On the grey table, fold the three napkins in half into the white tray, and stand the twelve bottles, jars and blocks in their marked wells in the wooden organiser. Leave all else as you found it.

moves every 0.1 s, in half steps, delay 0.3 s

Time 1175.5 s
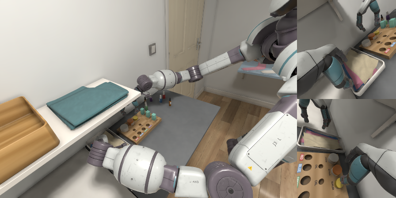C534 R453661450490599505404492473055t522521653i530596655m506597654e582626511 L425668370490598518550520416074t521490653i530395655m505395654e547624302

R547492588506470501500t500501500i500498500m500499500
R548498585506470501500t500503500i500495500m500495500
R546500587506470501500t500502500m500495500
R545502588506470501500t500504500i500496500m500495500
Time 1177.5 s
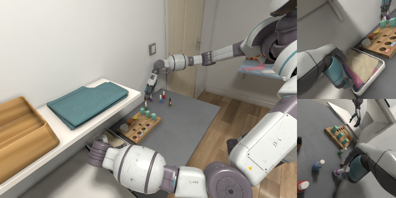C534 R489666517477597508448495415029t521534653i530583655m506584655e622615552 L425668370490598518550520416074t521490653i530395655m505395654e547623303

R502510499t500501500m500499500
R504516500
R504522500i500499500m500498499
R506526501t500503499m500498499
R504524500t500501500m500499500
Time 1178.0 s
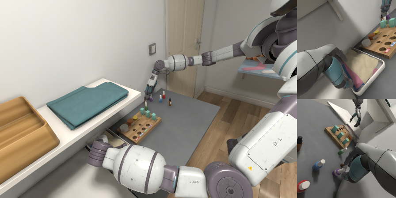C534 R489668517477597508448495415029t521533653i530583654m506583655e623616552 L425668370490598518550520416074t521490653i530395655m505395654e547623303

R503518501t500499500
R502512499
Rt500499500
hold
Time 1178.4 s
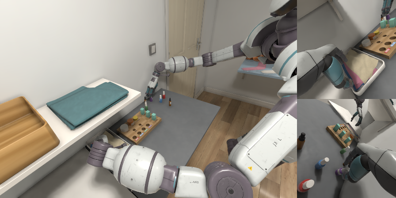C534 R490673517477597508448495415026t521535653i530582654m506582654e623618551 L425668370490598518550520416074t521490653i530395655m505395654e547624303

hold
Rt500503500i500497500m500496500
Rt500504500i500496500m500495500
Ri500496500m500494500
Rt500503500i500496500m500494500
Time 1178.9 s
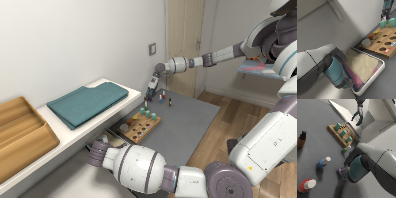C534 R490674517477597508448495415027t521534653i530582654m506582655e624618551 L425668370490598518550520416074t521490653i530395655m505395654e547623303

Rt500503500i500496500m500494499
Rt500503500i500496500m500494499
Rt500503500i500495500m500495500
Rt500503500i500495500m500496500
